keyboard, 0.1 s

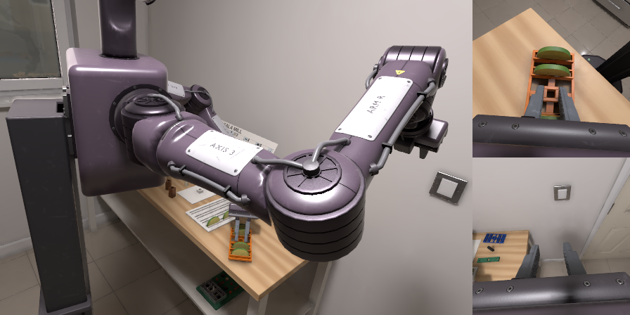R 420 206 613, 55 62 56, 71 0 -70, 37. L 90 689 854, -2 79 -61, -100 0 4, 23. Base. Camera 721, 4 40 92, 99 -10 0

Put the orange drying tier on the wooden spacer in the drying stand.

R> a5 f13 w11 L> r10 x6
